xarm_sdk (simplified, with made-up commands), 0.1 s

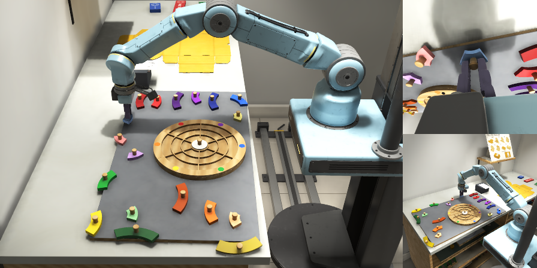R 730 3 56, 1 1 -100, 0 -100 -1, 13. Base. Camera 461 1224 859, 2 -81 -58, -100 -2 0
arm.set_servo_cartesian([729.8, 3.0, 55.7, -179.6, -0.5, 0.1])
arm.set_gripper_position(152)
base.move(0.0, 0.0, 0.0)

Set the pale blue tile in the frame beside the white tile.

arm.set_servo_cartesian([710.0, 12.9, 90.9, -179.6, -0.4, 0.3])
arm.set_gripper_position(4)
